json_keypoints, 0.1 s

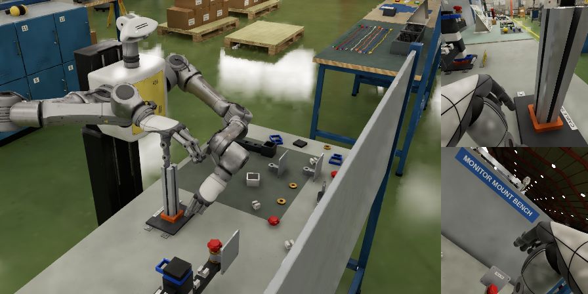R 586 -410 345, 45 -6 -89, 89 1 45, 104, tips 9 -10 133, 25 112 135, 6 113 135, -11 113 131. L 511 -270 56, -50 -6 -86, -16 99 2, 41, tips 12 -11 133, 16 -88 135, 7 -47 80, -11 -43 71. Base. Camera 1162 -1197 940, -44 75 -50, 86 51 1
{"right": {"points": [532.5, -402.8, 451.7, 530.8, -410.0, 316.9, 641.5, -409.0, 372.2], "thumb": [8.7, -10.1, 133.0], "index": [24.9, 112.3, 134.9], "middle": [6.5, 112.7, 135.3], "ring": [-11.4, 113.2, 131.3]}, "left": {"points": [571.6, -262.6, 159.6, 506.2, -240.3, 56.9, 516.0, -300.1, 55.6], "thumb": [12.1, -10.8, 133.4], "index": [16.3, -88.2, 135.2], "middle": [6.5, -47.1, 80.0], "ring": [-11.2, -43.2, 71.1]}, "base": [0.0, 0.0, 0.000]}

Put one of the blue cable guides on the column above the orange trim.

{"right": {"points": [532.5, -401.7, 452.0, 530.8, -409.1, 317.2, 641.4, -408.1, 372.6], "thumb": [8.8, -9.9, 133.1], "index": [24.9, 112.2, 134.9], "middle": [6.5, 112.7, 135.4], "ring": [-11.4, 113.1, 131.4]}, "left": {"points": [599.9, -209.1, 174.6, 532.0, -197.4, 72.0, 550.2, -253.7, 70.6], "thumb": [12.2, -11.9, 133.9], "index": [16.3, -89.2, 135.2], "middle": [6.5, -47.1, 80.9], "ring": [-10.8, -43.9, 70.8]}}
